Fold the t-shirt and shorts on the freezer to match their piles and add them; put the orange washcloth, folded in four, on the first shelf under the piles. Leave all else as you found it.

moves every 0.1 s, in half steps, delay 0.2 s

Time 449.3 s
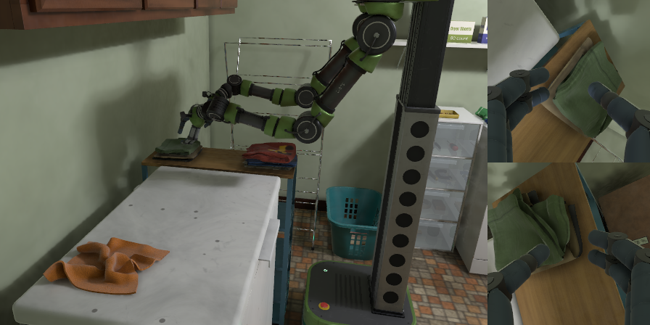C521 R452628715442581493538534586040t500471646i512528647m488528647e575596713 L437626656441577525460445574040t500529646i512472647m488472647e560601605

R493484505505500517500 L487484496503500518500
hold
R500496502501500504500 L500496498
hold
hold
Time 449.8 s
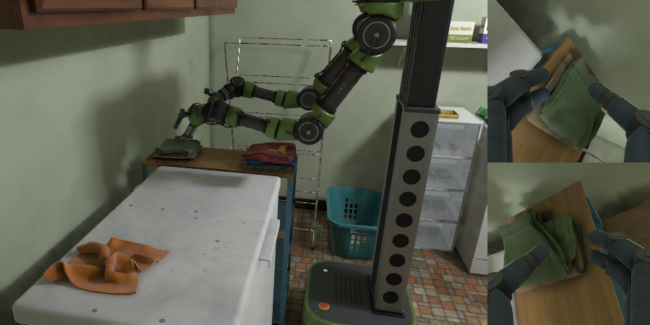C521 R450625717433574496534536587040t500471646i512528647m488528647e577597713 L434622655432569527467439572040t500529646i512472647m488472647e561602604

hold
R512498484499502494500t500502499i500498499m500498499 L513500490499498494500t500499500m500502500
R523498466498506488500t500509497i500493498m500492498 L525500480496498487500t500493498i500505499m500506498
R539500439496512478500t500502500i500498500m500498500 L543502465492498477500t500496500i500503500m500503500
R548500423496516472500t500509498i500493499m500493499 L557502454489498469500t500495499i500504499m500504499
R555498412495518466500t500499502i500500501m500501501 L564504447486498466500t500488497i500509498m500510498
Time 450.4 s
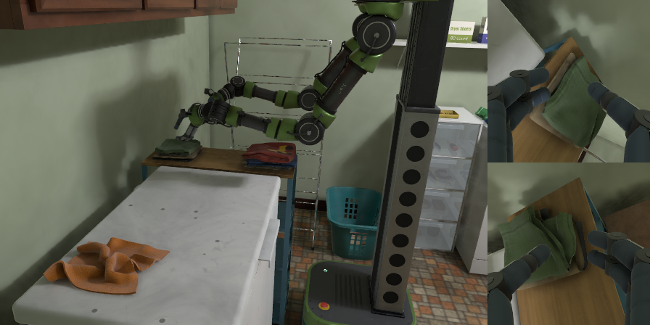C521 R452625714436577496537535586032t500476644i512525646m488524646e579599710 L436623653435572525464442573035t500526645i512474646m488475646e563603603

R556500410494518464500t500504499i500496499m500496499 L566506445486498464500t500498500i500502500m500502500
R556500410496518464500t500496502i500501501m500502501 L564506445486498464500t500503501i500499501m500498501
R557502412496518464500t500497501i500501501 L564506447486498464500
R555502412495520466500i500502501 L564506447486498464500
R557502412495520466500 L564506447486498464500
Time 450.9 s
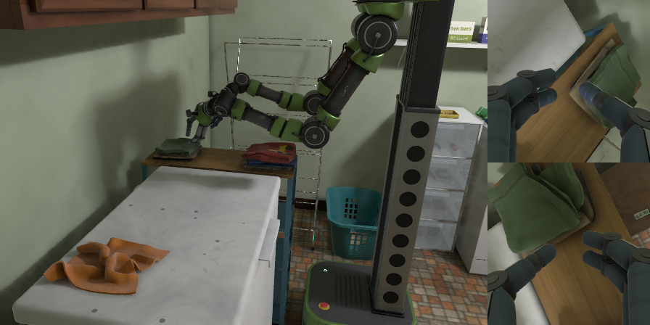C521 R464626695457590501556526579028t500477645i512523646m488522646e582601702 L450624642456588517451460577027t500522645i512477646m488479646e566604600

R556502410494520464500 L564506447486498462500m500499500
R556500410494518464500 L564506447486496462500
R557502412494518464500 L564506447486496464500
R555502414495518466500 L563508449486498464500
R547502428495516470500 L556506457489498469500
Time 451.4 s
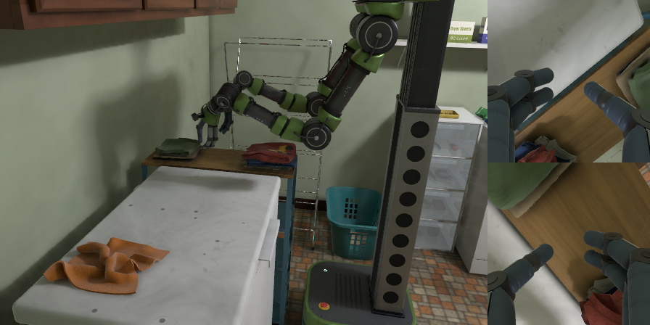C521 R476627676482598502572512569032t500475646i512524647m488523647e581601694 L465626630481598507441483579031t500525645i512476646m488476647e566605598

R537502443496512478500 L543504467492498475500
R523500468498506486500 L525502480
L513500492
hold
hold
